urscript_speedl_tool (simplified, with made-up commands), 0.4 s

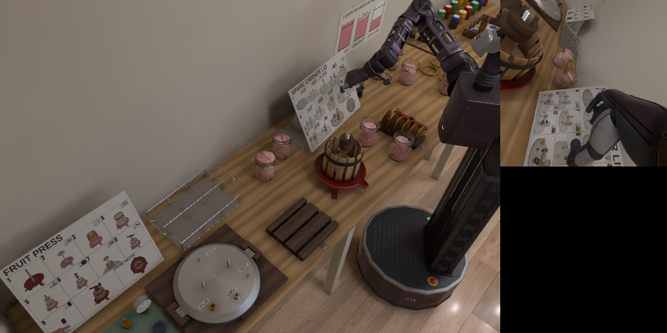R 407 1058 1385, -7 95 30, -98 -1 -21, 32, tips 13 8 93, 13 70 93, 5 37 62, -8 34 55, -18 33 50. Base. Camera 1331, 0 74 68, 100 0 0

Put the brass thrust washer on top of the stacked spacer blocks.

speedl(in_tool([-0.247, -0.095, 0.063, 0.06, 0.21, 0.33]), a=5)
rq_move(164)
set_thumb([0.000, 0.005, -0.002])
set_index([0.000, -0.007, -0.004])
set_middle([0.000, -0.001, -0.006])
set_ring([0.001, 0.000, -0.006])
set_little([-0.001, -0.001, -0.006])
set_base([0.000, 0.000, 0.000])
